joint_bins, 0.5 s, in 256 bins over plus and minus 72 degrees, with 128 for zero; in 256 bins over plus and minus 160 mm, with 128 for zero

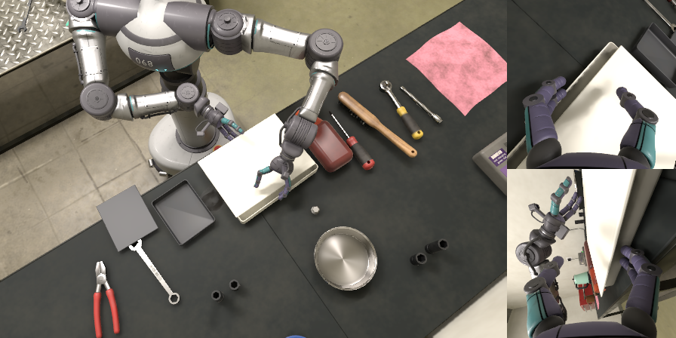R joints 72 -12 76 101 -12 51 90, 232 249 52, 42 89 -17, -7 -16 -98, 63, tips 0 -37 96, 8 37 97, -8 37 97. L joints 84 93 93 106 100 43 -86, 365 355 58, 65 -28 -71, -15 -96 24, 55, tips 0 34 96, 8 -33 97, -8 -33 96. Torso joints 171. Camera 651 369 965, -34 -7 -94, -19 98 0

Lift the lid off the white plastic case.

128 128 128 128 128 128 128 192 128 128 128 128 128 128 128 128 128 128 136 127 145 118 126 142 171 128 128 128 128 128 128 128 128 128 128
